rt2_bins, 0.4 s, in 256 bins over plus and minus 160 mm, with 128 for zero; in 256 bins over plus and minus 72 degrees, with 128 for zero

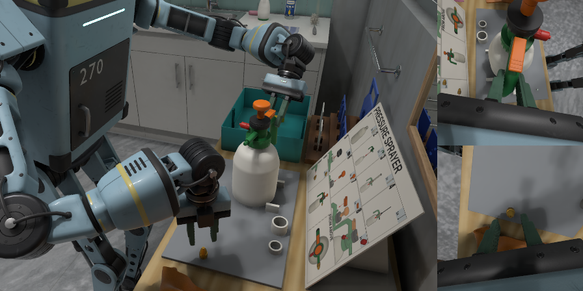R 438 -228 74, 0 1 -100, 87 50 0, 38. L 527 103 208, -17 -63 -76, -97 26 0, 21. Base. Camera 610 -708 651, -23 80 -55, 96 29 1

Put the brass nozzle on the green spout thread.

0 129 127 116 128 128 128 168 128 128 128 128 128 128 236 128 128 128
